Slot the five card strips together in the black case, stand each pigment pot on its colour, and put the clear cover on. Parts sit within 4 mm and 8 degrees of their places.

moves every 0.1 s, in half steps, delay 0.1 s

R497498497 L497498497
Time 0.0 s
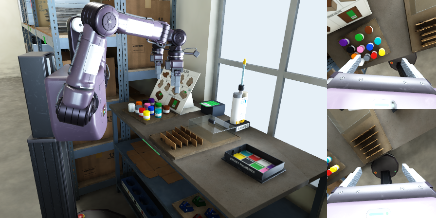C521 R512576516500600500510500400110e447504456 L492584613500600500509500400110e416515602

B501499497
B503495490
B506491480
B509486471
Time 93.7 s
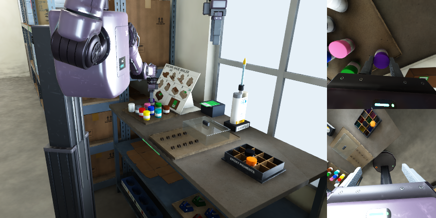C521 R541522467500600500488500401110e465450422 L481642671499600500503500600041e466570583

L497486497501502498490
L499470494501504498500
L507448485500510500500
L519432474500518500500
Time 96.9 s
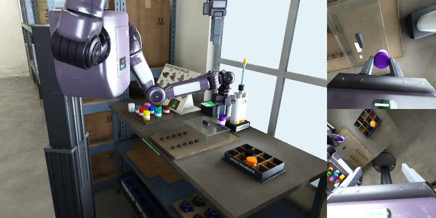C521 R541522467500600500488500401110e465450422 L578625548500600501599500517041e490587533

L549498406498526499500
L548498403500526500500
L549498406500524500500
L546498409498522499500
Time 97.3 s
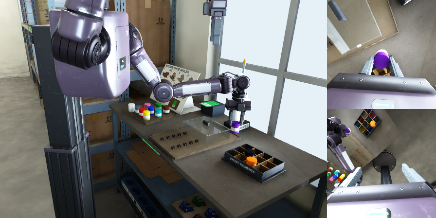C521 R541522467500600500488500401110e465450422 L590625527499600501600501497041e500580527

L537502427498516499500
L523506449
L510502475500502497500
L501498493
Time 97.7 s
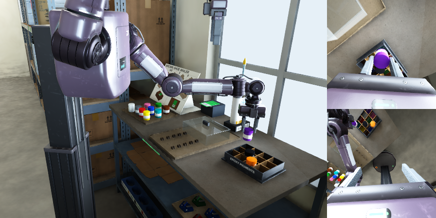C521 R541522467500600500488500401110e465450422 L599626510499600501599501485041e509572522

hold
hold
hold
hold
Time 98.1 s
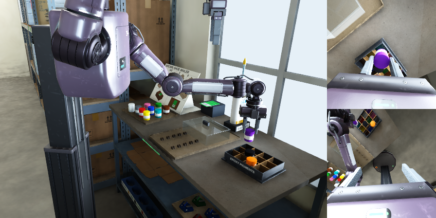C521 R540522467500600500488500401110e465450422 L599626510501600501599500485041e509572521

hold
L497498500
hold
hold
hold
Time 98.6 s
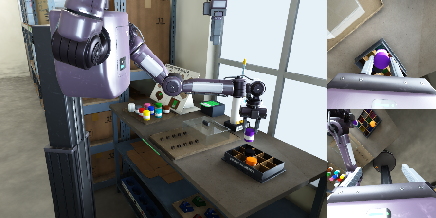C521 R541522467500600500488500401110e465450422 L599626510501600501599500485041e509572521

B503497499
B511489496
B522479492
L503500490502500501500 B530471489
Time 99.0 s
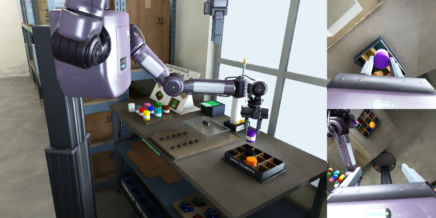C521 R542521464500600499487499401110e466450420 L602626506501600500599499484041e511572519

B534466488
B533467488
B528473490
B518483493
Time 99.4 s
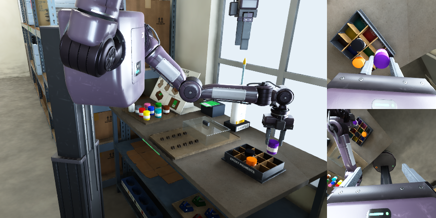C521 R557523440499600501483500401110e477450402 L617627481500600501598501480041e525571500

B507493498
hold
hold
hold
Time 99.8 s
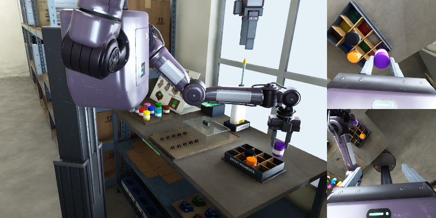C521 R557522438500600500483500401110e479450397 L618626478500600501598500480041e529573494

hold
hold
hold
hold
